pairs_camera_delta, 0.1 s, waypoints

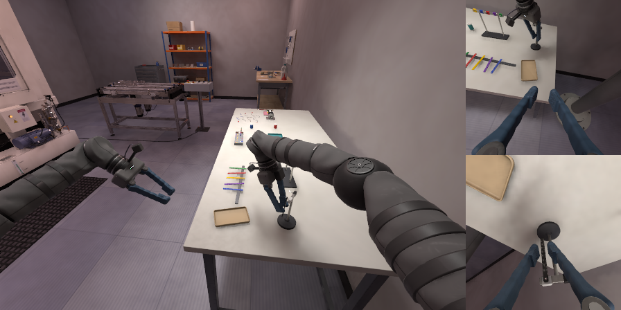R 182 190 687, 35 91 22, 61 -40 68, 19. L -220 134 618, 78 57 24, -10 50 -86, 26. Camera 601, 0 -86 -51

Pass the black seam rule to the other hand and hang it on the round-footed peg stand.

R: position x=-39 y=-17 z=-8 rotation rx=-0.2 ry=-0.4 rz=-0.1 | L: position x=+0 y=+0 z=+0 rotation rx=+0.2 ry=-0.1 rz=+0.1
